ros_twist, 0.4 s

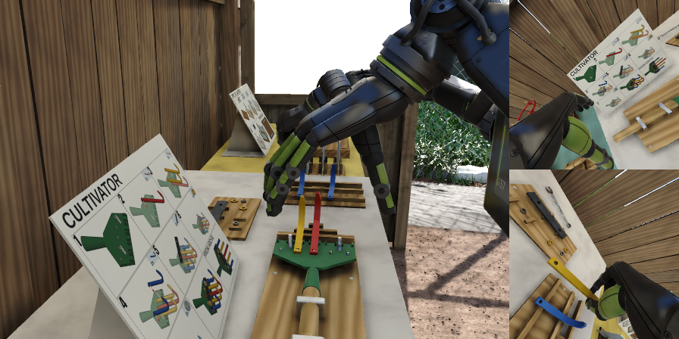R 512 -423 142, 5 -41 -91, 100 1 4, 2, tips 15 34 124, 16 57 125, 7 45 63, -10 42 56, -22 41 51. L 403 327 273, 0 0 -100, -100 0 0, 96, tips 15 12 123, 21 -106 124, 4 -106 125, -13 -107 122, -28 -104 102. Base. Camera 406 814 451, 16 -95 -28, -99 -16 -1

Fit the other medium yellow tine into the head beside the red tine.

right_twist: {linear: {x: -0.079, y: 0.220, z: 0.007}, angular: {x: 0.10, y: 0.01, z: -0.04}}
right_gripper: {position: 0.000}
right_thumb: {thumb_x: 0.000, thumb_y: 0.000, thumb_z: 0.000}
right_index: {index_x: 0.000, index_y: 0.000, index_z: 0.000}
right_middle: {middle_x: 0.000, middle_y: 0.000, middle_z: 0.000}
right_ring: {ring_x: 0.000, ring_y: 0.000, ring_z: 0.000}
right_little: {little_x: 0.000, little_y: 0.000, little_z: 0.000}
left_twist: {linear: {x: -0.001, y: 0.001, z: 0.000}, angular: {x: 0.00, y: 0.00, z: 0.00}}
left_gripper: {position: 0.096}
left_thumb: {thumb_x: 0.000, thumb_y: 0.000, thumb_z: 0.000}
left_index: {index_x: 0.000, index_y: 0.000, index_z: 0.000}
left_middle: {middle_x: 0.000, middle_y: 0.000, middle_z: 0.000}
left_ring: {ring_x: 0.000, ring_y: 0.000, ring_z: 0.000}
left_little: {little_x: 0.000, little_y: 0.000, little_z: 0.000}
cmd_vel: {linear: {x: 0.000, y: 0.000}, angular: {z: 0.000}}
